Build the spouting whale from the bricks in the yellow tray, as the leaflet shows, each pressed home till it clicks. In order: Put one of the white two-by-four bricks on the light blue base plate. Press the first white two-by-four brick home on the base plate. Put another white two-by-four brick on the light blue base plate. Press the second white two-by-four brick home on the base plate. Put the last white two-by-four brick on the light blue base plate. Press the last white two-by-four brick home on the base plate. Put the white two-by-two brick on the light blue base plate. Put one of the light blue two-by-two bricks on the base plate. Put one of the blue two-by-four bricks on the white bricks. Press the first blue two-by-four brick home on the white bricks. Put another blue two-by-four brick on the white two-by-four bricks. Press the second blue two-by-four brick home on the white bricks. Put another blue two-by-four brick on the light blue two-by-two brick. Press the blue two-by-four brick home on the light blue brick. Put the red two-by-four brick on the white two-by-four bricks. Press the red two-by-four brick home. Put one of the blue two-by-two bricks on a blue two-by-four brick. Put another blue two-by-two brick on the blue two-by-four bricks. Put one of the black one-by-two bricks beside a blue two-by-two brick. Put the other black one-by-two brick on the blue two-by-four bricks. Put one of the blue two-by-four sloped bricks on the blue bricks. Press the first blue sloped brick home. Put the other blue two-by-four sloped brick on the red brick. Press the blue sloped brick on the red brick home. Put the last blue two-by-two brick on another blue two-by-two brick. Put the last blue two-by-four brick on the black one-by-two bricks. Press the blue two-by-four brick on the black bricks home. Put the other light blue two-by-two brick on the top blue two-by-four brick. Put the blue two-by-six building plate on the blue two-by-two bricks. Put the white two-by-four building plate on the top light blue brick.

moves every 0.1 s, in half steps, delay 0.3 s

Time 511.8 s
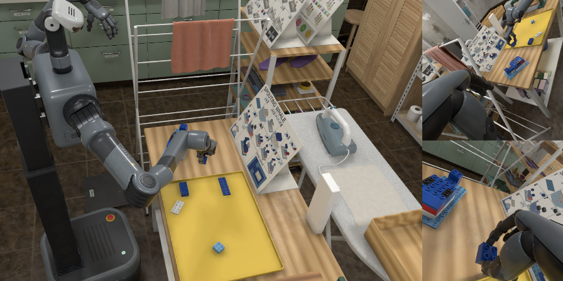C543 R512807559500600499542501591013t516526623i525567625m506545564r487542557e466750457 L391732667500600500407500538096t517513622i529394623m506393625r482393621e315746650

R461490601500502500500e524542583
R460494599500502500500e520538586
R460494599e516534588
R460496599501502498500e512528593
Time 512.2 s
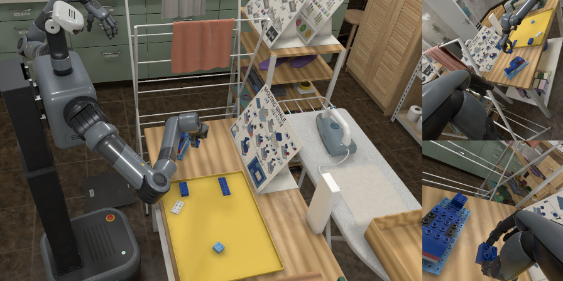C543 R504805581500600499544501590013t516526623i525567625m506545564r487542557e473761474 L392732667500600500407500538096t517513622i529394623m506393625r482393621e316747651

R462498595e508520589
R470508574503502499500
R480514546
R490510520
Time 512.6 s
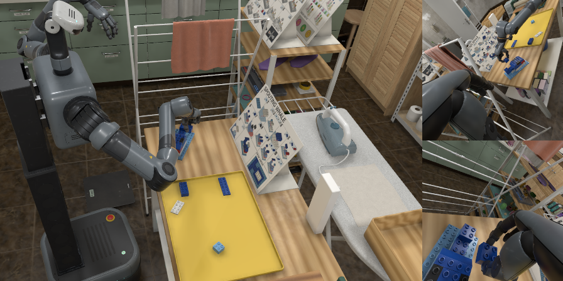C543 R494804606500600499545501589013t516526623i525567625m506545564r487542557e476767494 L392732667500600500407500538096t517513622i529394623m506393625r482393621e316747651

R498504504500500500500t505519495r500501500
hold
hold
hold
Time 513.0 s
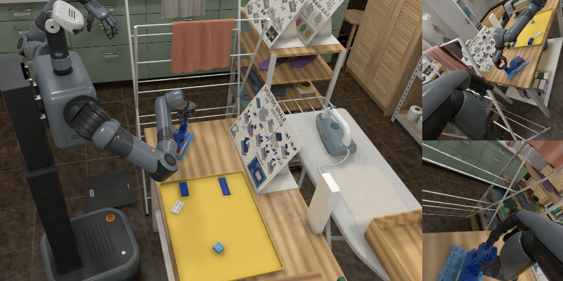C543 R491806612500600500546500589013t516526623i525567625m506545564r487542557e475769500 L391732667500600500407500538096t517513622i529394623m506393625r482393621e316747651

hold
R498504499503502499500
R496510498503504499500
R496510500
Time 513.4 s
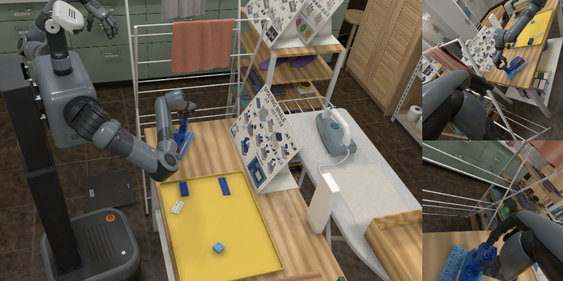C543 R491806612500600500546500589014t517526623i525567625m506545564r486543557e475769500 L391732667500600500407500538096t517513622i529394623m506393625r482393621e316747651

R500508500
R502508501
R500508500
R498506499
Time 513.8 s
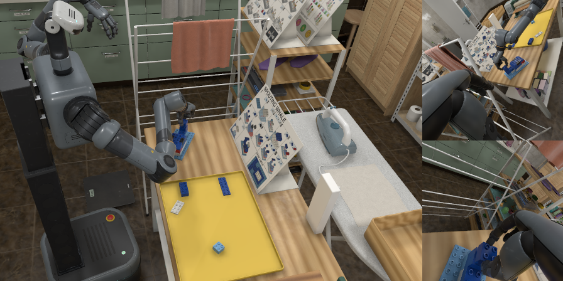C543 R491808612501600501548499588014t517526623i525567625m506545564r486543557e474770500 L391732667500600500407500538096t517513622i529394623m506393625r482393621e316747651

R501508498
R500510500
R500512500
hold
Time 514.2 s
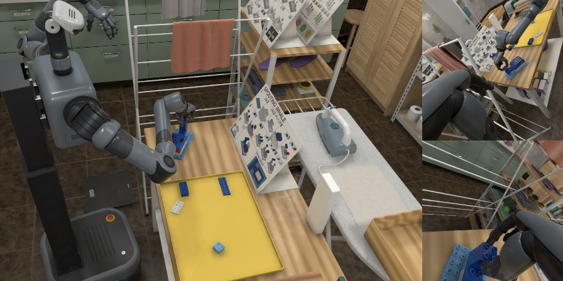C543 R491809612501600501548499588014t517526623i525567625m506545564r486543557e474771500 L391732667500600500407500538096t517513622i529394623m506393625r482393621e316747651

hold
R501514498t505523493i498478492
R501518498t506529490i498472489
R501520498t506530489i498472488
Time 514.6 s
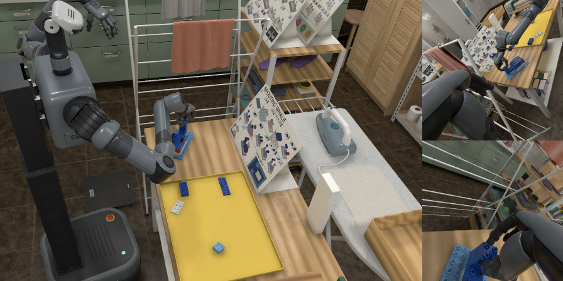C543 R491810612501600501548498588014t517526623i525567624m506545564r486543557e474771500 L391732667500600500407500538096t517513622i529394623m506393625r482393621e316747651

R500522500i498471488
R501524498
Rt504530489i498472488
hold
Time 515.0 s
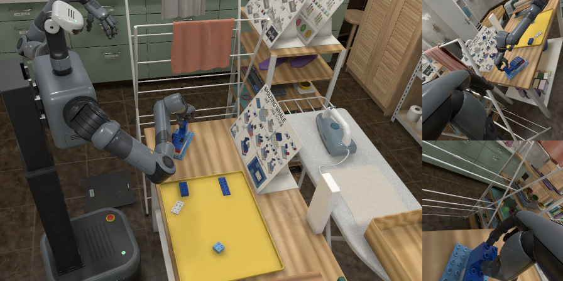C543 R491811612501600502548498588013t516526623i525567624m506545564r486543557e473771500 L391732667500600500407500538096t517513622i529394623m506393625r482393621e316747651

R501522498
R501520498t503523493i498479492
R500512500t501508498i499492498
R500502500t500499500i500501500
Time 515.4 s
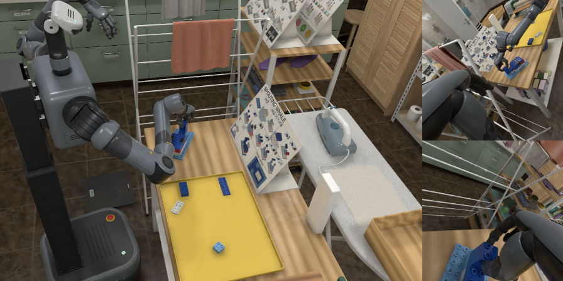C543 R491811612501600502548498588013t515527623i525567624m506545564r486543557e473771500 L391732667500600500407500538096t517513622i529394623m506393625r482393621e316747651

R500498500t500499500
R500494500
R500478500t501500500i500501500
R503462495500502500500t500497500i500504500
R515460465500512500500t501493500i501506500m500499505r500498504
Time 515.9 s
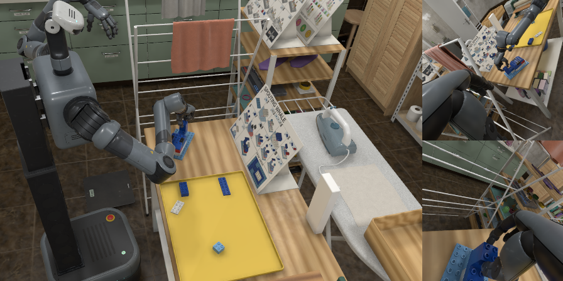C543 R491810612501600501548499588016t515524623i526569624m506545564r486543557e474771500 L392732667500600500407500538096t517513622i529394623m506393625r482393621e316747651

R528470434500524500500i500504500m500500506r500498506
R535486412500530500500m500500506r500498507e492494431
R535496406500534500500m500500506r500499505e485494426 L502500496
R532502404499534502500r500500504 L501500498
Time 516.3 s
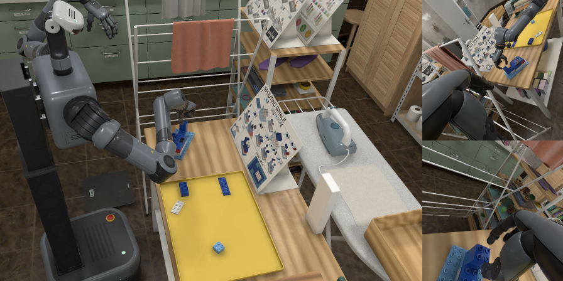C543 R493803607501600501553499585022t516520623i526574624m506544567r487541559e474769494 L391732667500600500407500538096t517513622i529394623m506393625r482393621e316747651

R525504405499534502500m500499503
R520504405497534501500
R516504401497536501500m500500501
R508510399498536499500 L498500499
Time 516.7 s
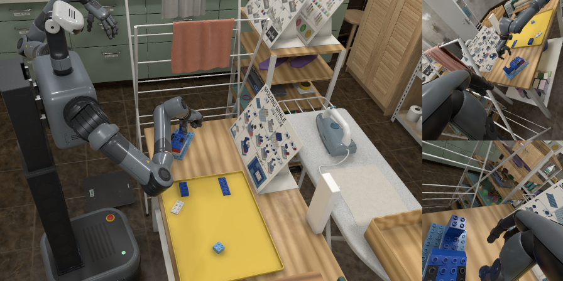C543 R501802583500600501575499566025t516518623i526574624m506544574r487540566e469769477 L392732667500600500407500538096t517513622i529394623m506393625r482393621e316747651

R500516402500534500500e457484430
R494522403499534502500i500501501
R490524403497534501500
R487526404497534501500
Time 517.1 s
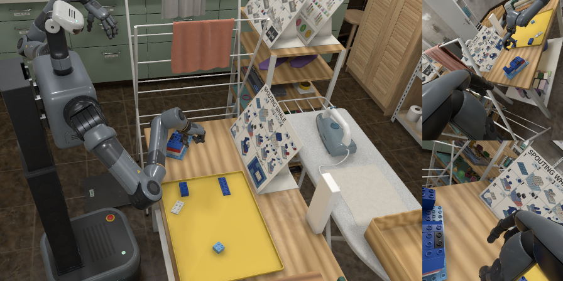C543 R502804562501600501590499544025t516518623i526574624m506544575r487540566e460766462 L391732667500600500407500538096t517513622i529394623m506393625r482393621e316747651

R483528404499534502500
R478528404498532499500
R476528412498530499500e447468454
R482530437499522502500
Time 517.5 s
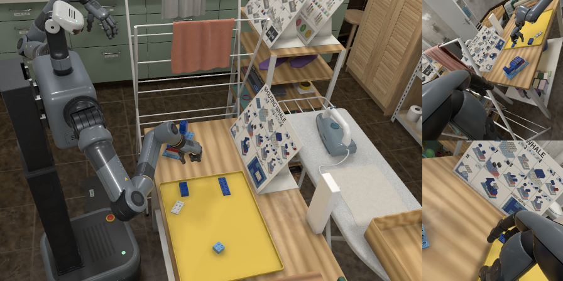C543 R500809543500600501598500522025t516518623i526575625m506544575r487540566e447762448 L391732667500600500407500538096t517513622i529394623m506393625r482393621e316747651

R489530463499514502500
R495518482
R498506495498502499500
hold
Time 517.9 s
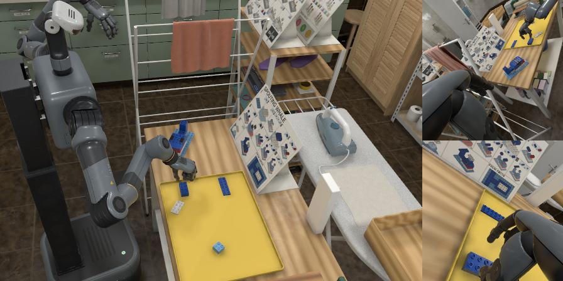C543 R495816526500600501600500502025t516518623i526575625m506544575r487540566e438757440 L391732667500600500407500538096t517513622i529394623m506393625r482393621e316747651

hold
R498514499
R498526499
R498530499
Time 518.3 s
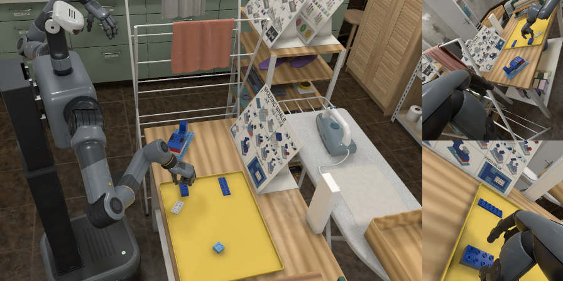C543 R495817525500600500600500501025t516518623i526575625m506544575r487540566e438757440 L391732667500600500407500538096t517513622i529394623m506393625r482393621e316747651

R500528500t501502501i500495500
R500524500t501504501i500493500
R500520500t500505500i499493499
R498514499t500505500i499493500
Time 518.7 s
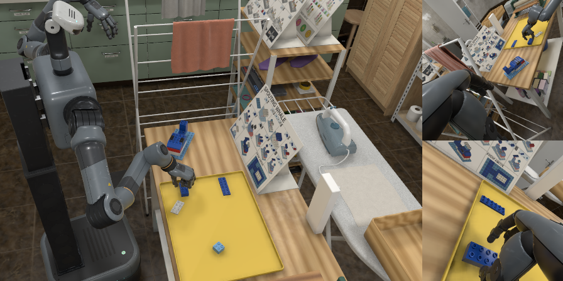C543 R495822525500600500600500501025t516518623i526575625m506544575r487540566e436760441 L391732667500600500407500538096t517513622i529394623m506393625r482393621e316747651

R500506500t500505500i499494500
Rt501500500i500499500
Rt501507498i500493497m500500499r500500499
Rt501514497i499486495m500500497r500500497
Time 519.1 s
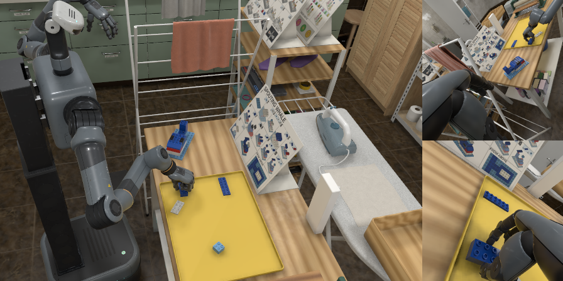C543 R495826525500600500600500501016t517523624i525567626m506544575r487540566e436761442 L391732667500600500407500538096t517513622i529394623m506393625r482393621e316747651

Rt502520495i499481493
R500496500m500500497r500500497
R500478500t503520495i498481494m500500497r500500497
R500456504500498500500t504519495m500500497r500500497e514478494
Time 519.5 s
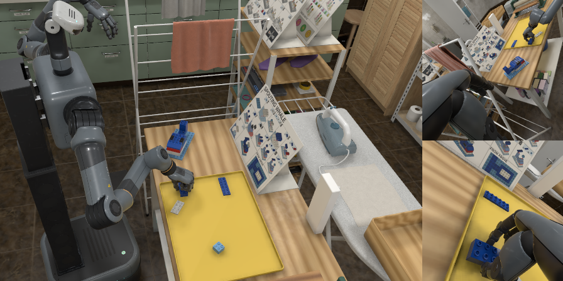C543 R495826525500600500600500501014t515524623i525565624m506544572r487541564e436761442 L391732667500600500407500538096t517513622i529394623m506393625r482393621e316747651

R506444532500486500500m500500497r500500497
R514438563500472500500
R515442583500462500500m500500497r500501497
R509452594500456500500
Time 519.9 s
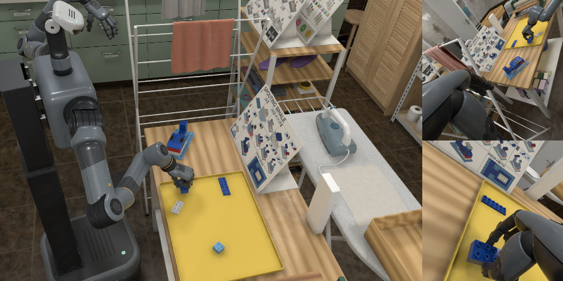C543 R495818528500600500600500505014t515524623i525565625m506544569r487541560e439758442 L391732667500600500407500538096t517513622i529394623m506393625r482393621e316747651

R503456597500454500500t505519495m500500497r500501498
R499456597500454500500
R489464599502452501500e558506553
R480476599502450501500i498481493m500501499r500501499
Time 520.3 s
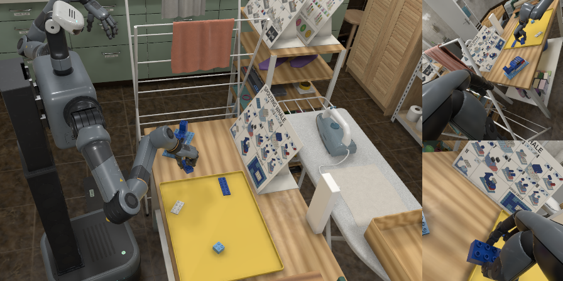C543 R498806548501600499593500536014t515524623i525565625m506544565r487542557e452761450 L391732667500600500407500538096t517513622i529394623m506393625r482393621e316747651

R471488599502450501500
R464498600502450501500
R458504598503450499500
R457512588503454499500
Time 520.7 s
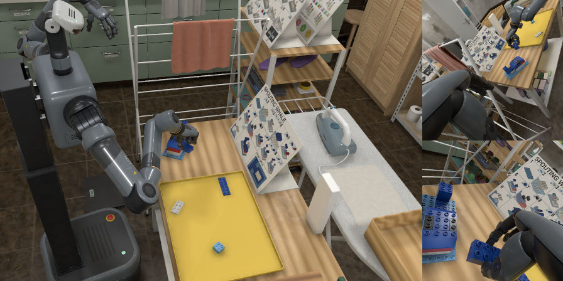C543 R493801570500600499573500568014t515524623i525565625m506545564r486543556e464764464 L391732667500600500407500538096t517513622i529394623m506393625r482393621e316747651

R467526557502470501500
R482536527502486501500
R495528506
hold
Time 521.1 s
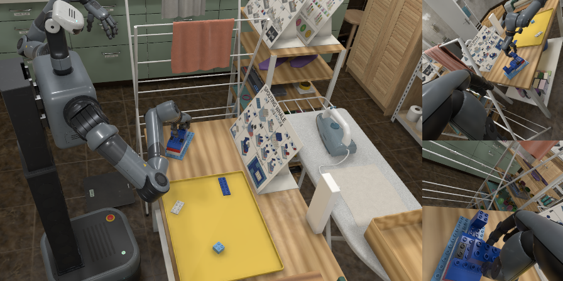C543 R485803588501600499548500588014t515524623i525565625m506545564r486543556e470767477 L391732667500600500407500538096t517513622i529394623m506393625r482393621e316747651

hold
R500500500
hold
R502506501500504500500
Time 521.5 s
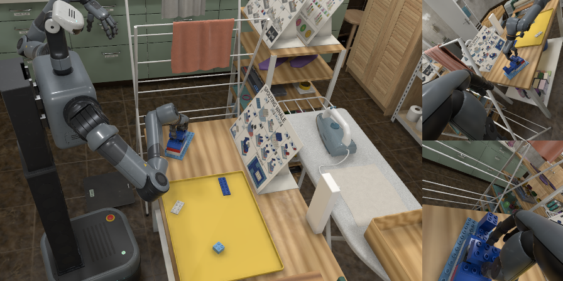C543 R484807589501600500546499589014t515524623i525565625m506545564r486543556e469768477 L391732667500600500407500538096t517513622i529394623m506393625r482393621e316747651

R502510501499506502500
R502510501
R502508501500502500500
R500508500
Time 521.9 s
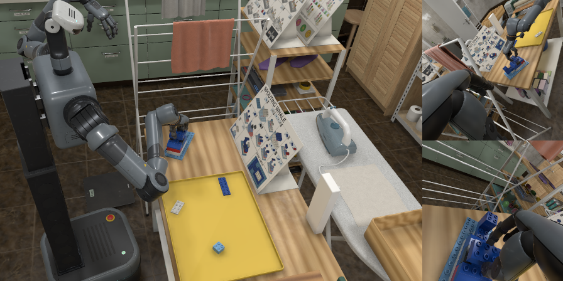C543 R485808589500600500548500588014t515524623i525565625m506545564r486543556e469769477 L391732667500600500407500538096t517513622i529394623m506393625r482393621e316747651

R498506499
R500506500t506519495
R500508500
R500512500
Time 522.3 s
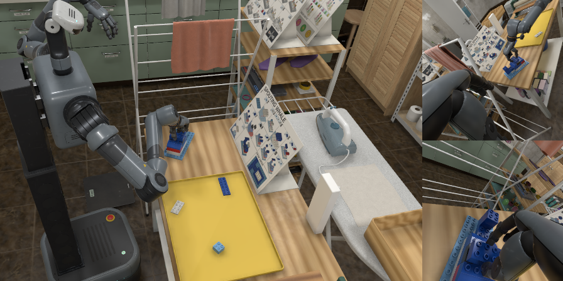C543 R485810589500600500549500587014t516524623i525565625m506545564r486543556e468770478 L391732667500600500407500538096t517513622i529394623m506393625r482393621e316747651

R500514500
R500514500
hold
hold
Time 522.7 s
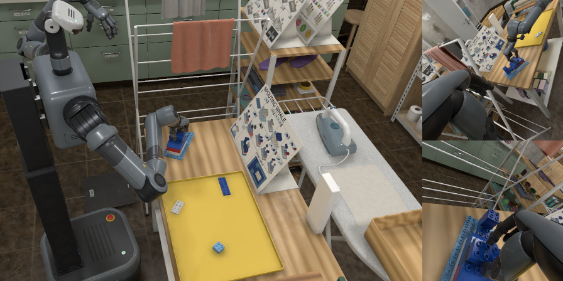C543 R485810589501600501549499587015t516524623i525565625m506545564r486543556e468770478 L391732667500600500407500538096t517513622i529394623m506393625r482393621e316747651

R501506498t502510498i499491497
R501500498t500501500i500500501
R500498500t500499500i500501500
R500496500t500498500i500501500
R500486500t500498500i500501499e509490500
R500476500t500498500i500502500
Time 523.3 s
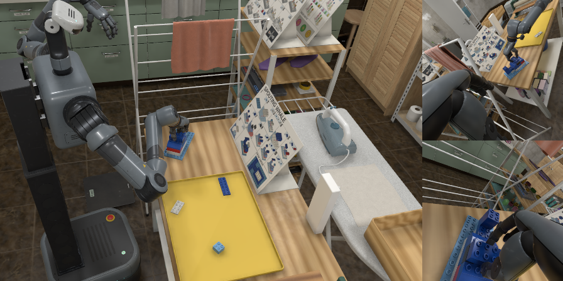C543 R485810589500600500549500587017t516522623i525566625m506545564r486543556e468770478 L391733667500600500407500538096t517513622i529394623m506393625r482393621e316747651

R501472503t500497500i500503500
R503474508t501499500i501504500m500499505r500499504
R508482520503500499500t501500500m500498507r500497506
R511494528504500497500t501501500i500502500m500499507r500498507
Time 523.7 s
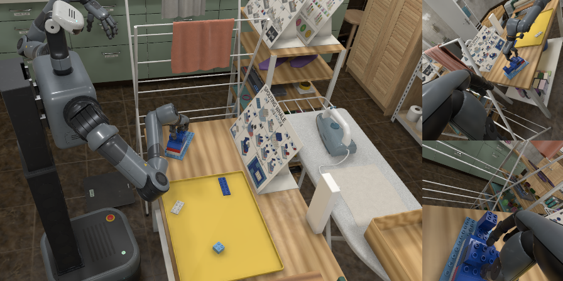C543 R485806589500600500549500587020t516520623i525568625m506545564r486543556e470768478 L391732667500600500407500538096t517513622i529394623m506393625r482393621e316747651

R507506521504500497500m500500506r500499506
R503512513r500500504
R502514505
R500516500m500500501r500500501
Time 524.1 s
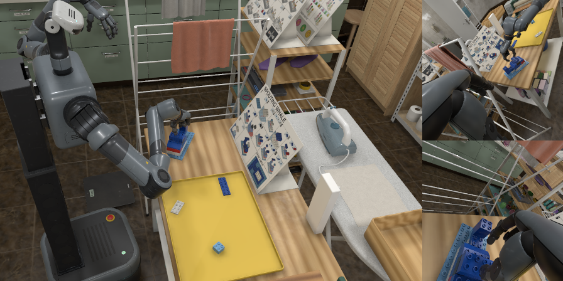C543 R486804594501600502549498587021t517520623i526572625m506543571r487540563e471769482 L391732667500600500407500538096t517513622i529394623m506393625r482393621e316747651

R500524496r500500501
R500530496
R499538493
R502544492
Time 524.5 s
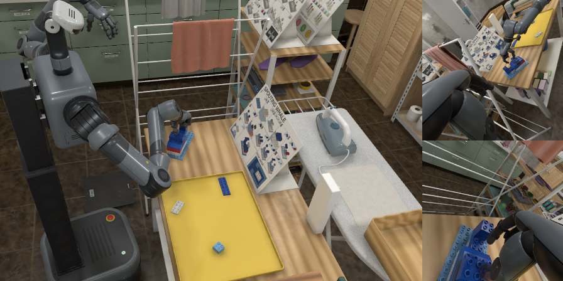C543 R487807595502600503549497587020t517521623i526572625m506543574r487540566e470770482 L391732667500600500407500538096t517513622i529394623m506393625r482393621e316747651

R502544492
Rt501497502
Rt501495502
Rt501494503
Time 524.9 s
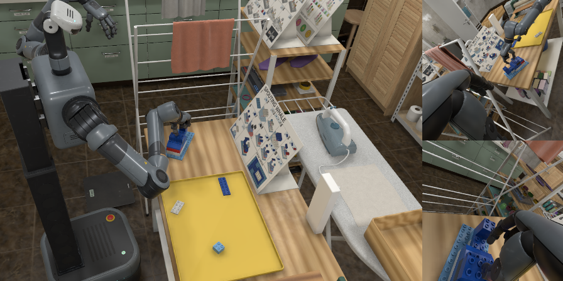C543 R486808595502600503549497587018t516523622i526572625m506543574r487540567e470770482 L390732667500600500407500538096t517513622i529394623m506393625r482393621e316747651

R503538495t501493503
R503516499
R504492502t501489502i500503500
R504474497503504499500t501487501
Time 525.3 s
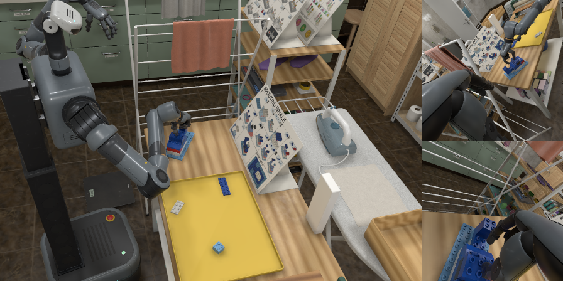C543 R486807594502600502549497587017t516524623i526572625m506543574r487540567e470770482 L390732667500600500407500538096t517513622i529394623m506393625r482393621e316747651

R507462481504508497500
R513470446503522499500t500500499
R524486416502536501500t500504499e476486435
R531500401499542502500t499505499
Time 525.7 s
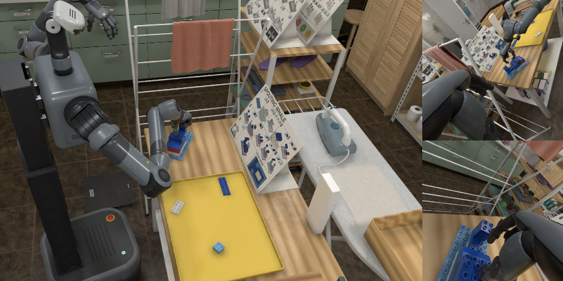C543 R488803593501600502552497586030t517513625i526575625m506543574r487540567e471769481 L392733667500600500407500538096t517513622i529394623m506393625r482393621e316747651

R534506401499542502500
R533508402499542502500
R531508401497544501500
R529508401497544501500
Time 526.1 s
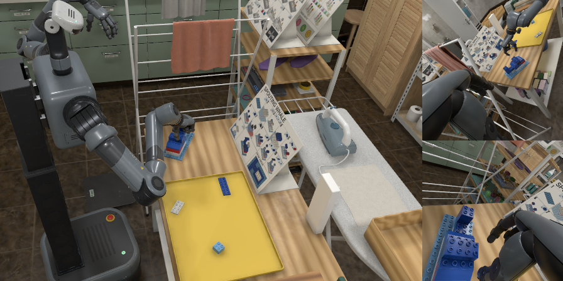C543 R494802573501600503574497567026t517517624i526575625m506543574r487540567e464766465 L392732667500600500407500538096t517513622i529394623m506393625r482393621e316747651

R532510400499542502500e459472444 L500500500
R532512400499542502500e460468447
R532512400497544501500e460470454
R531512401498544499500e461472461
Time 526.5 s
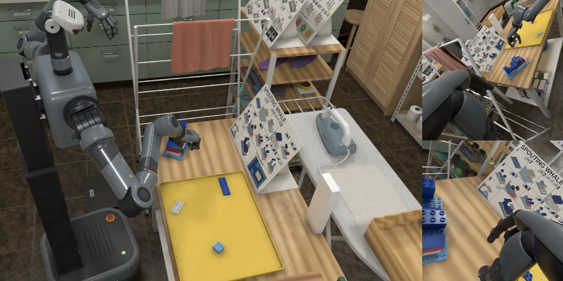C543 R499803554501600502590498543025t516517624i526575625m506543574r487540567e454761452 L391732667500600500407500538096t517513622i529394623m506393625r482393621e316747651

R533510402498544499500
R532510400497544501500
R532512400497542501500
R532512400499542502500
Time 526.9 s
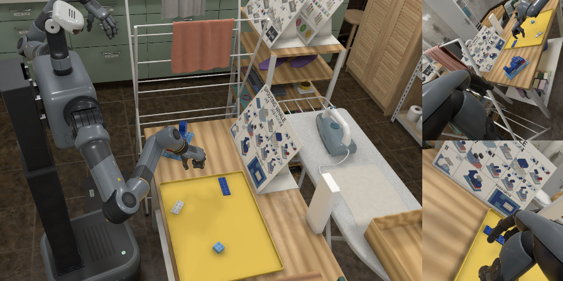C543 R507805529501600502600499507025t516517624i526575625m506543574r487540567e445755443 L391732667500600500407500538096t517513622i529394623m506393625r482393621e316747651

R532512400499544502500e470488483
R531512401497544501500e477492488
R531512401497542501500e480500495
R531512401498542499500e480504495
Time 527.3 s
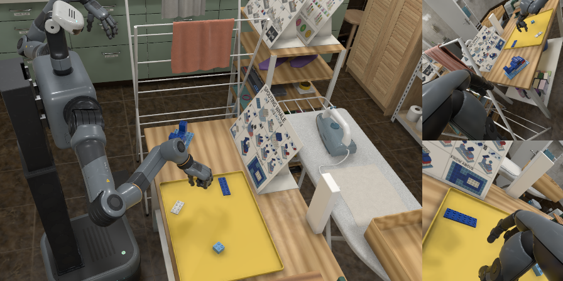C543 R513808510500600502598500479025t516517624i526575625m506543574r487540567e437751438 L391732667500600500407500538096t517513622i529394623m506393625r482393621e316747651

R532512400498544499500e486506497
R532510400497544501500e493508501
R531512401497542501500e498508504
R530514403497542501500e502510505
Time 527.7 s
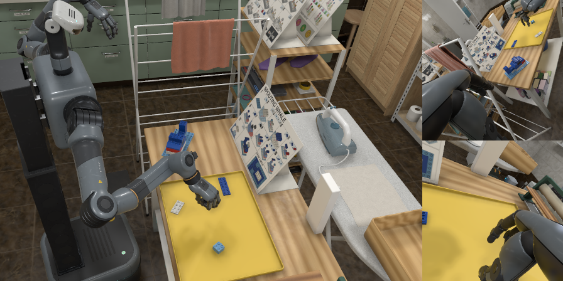C543 R520810488500600501585500448025t516517624i526575625m506543574r487540567e433752436 L391732667500600500407500538096t517513622i529394623m506393625r482393621e316747651

R529514410498540499500e507512508
R521520430498530499500e510512507
R513522455498520499500
R505514480
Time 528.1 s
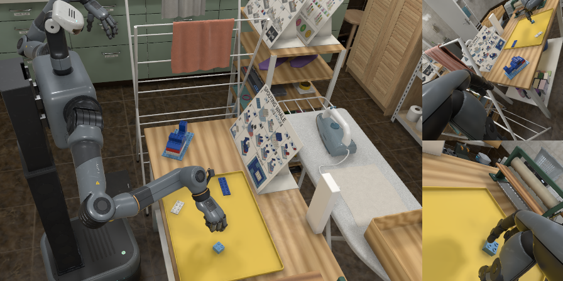C543 R527813463500600501561501421025t516517624i526575625m506543574r487540567e433754437 L391732667500600500407500538096t517513622i529394623m506393625r482393621e316747651

R502504496
R500500500
hold
R500502500
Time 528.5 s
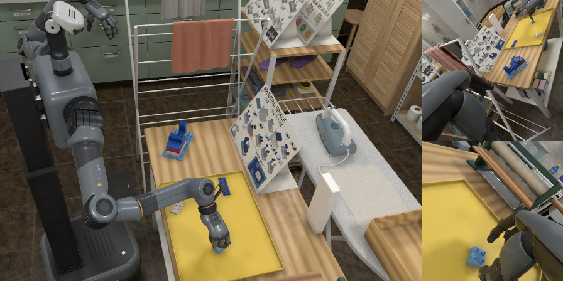C543 R529816457500600500554500416025t516517624i526575625m506543574r487540567e434755438 L391732667500600500407500538096t517513622i529394623m506393625r482393621e316747651

R504510502
R504520504
R503526504
R499528502t500502500i500498500
R500524500500502500500t500504500i499496500
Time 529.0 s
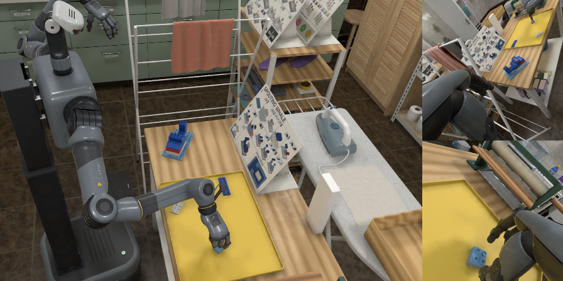C543 R530818457500600500554500416025t516517624i526575625m506543574r487540567e434756439 L391732667500600500407500538096t517513622i529394623m506393625r482393621e316747651

R500520500t500504500i499496500
R500514500500500500500t500504500i499496500
Rt500504500i499496500
Rt500504500i499496500
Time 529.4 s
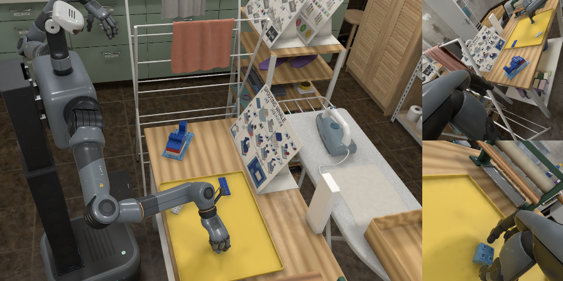C543 R530824458500600500553500415020t517520624i526571625m506543574r487540567e435759440 L391732667500600500407500538096t517513622i529394623m506393625r482393621e316747651

Rt500504500i499495500
Rt501503499i500497499
Rt501510498i499490497m500500498r500500498
R500498500t502518495i499483494m500500497r500500497
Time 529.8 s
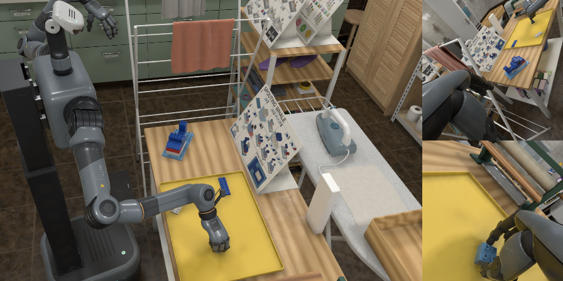C543 R530825458500600500554500416016t516524624i525568625m506543574r487540567e435759441 L391732667500600500407500538096t517513622i529394623m506393625r482393621e316747651

R500480500t502519495i498482494m500500497r500500497
R497460505500498500500t503519495i499482494m500500497r500500497
R489452532500484500500m500500497r500500497e494474486
R478454563500470500500m500500497r500500497e490470484
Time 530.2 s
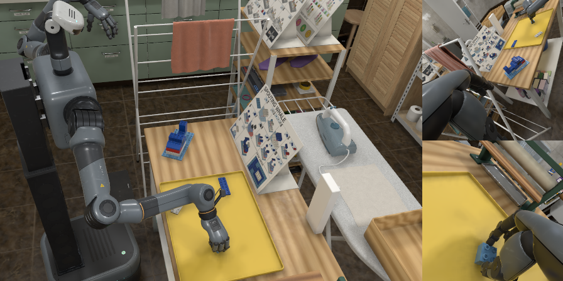C543 R530824458500600500554500416013t515525623i525567624m506544572r487540564e435759440 L392732667500600500407500538096t517513622i529394623m506393625r482393621e316747651

R470466583500462500500m500500497r500500497e491476487
R467478593500458500500e494484490
R466486597501456503500t505519495m500500497r500501497e498490495
R466486595501456503500e504490497
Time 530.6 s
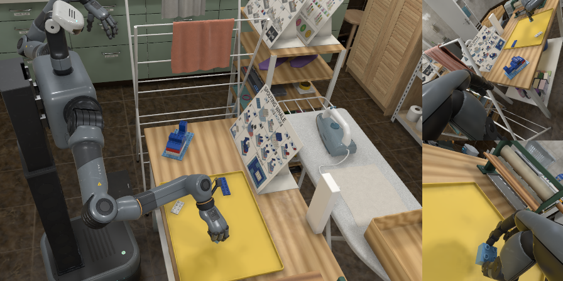C543 R527814467501600500566500425013t515526623i525566624m506544568r487540561e433753437 L391732667500600500407500538096t517513622i529394623m506393625r482393621e316747651

R466486595502456501500e508488497
R466486595503456499500i498481494m500501498r500501499e512488499
R466486597500454500500
R466486597500454500500
